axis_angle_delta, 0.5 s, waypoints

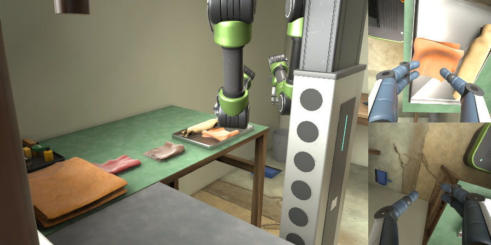R 349 -575 122, 3 -8 -100, -38 92 -9, 44, tips 0 -31 146, 12 30 147, -12 30 146. L 397 -184 94, 8 0 -100, 99 10 8, 40, tips 0 29 145, 12 -28 147, -12 -28 147. Base. Camera -462 975 534, 66 -68 -30, -72 -69 -1

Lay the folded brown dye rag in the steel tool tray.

right position: 3.9 17.7 0.0; rotation: 0.04 0.01 1.00 19.2; gripper: 4.5; thumb: 0.0 -0.1 0.0; index: 0.0 0.1 0.0
left position: 3.4 17.7 4.1; rotation: -0.01 0.15 0.99 4.7; gripper: 4.0; thumb: 0.0 0.0 0.0; index: 0.0 0.0 0.0; middle: 0.0 0.0 0.0
base: 0.0 0.0 0.0
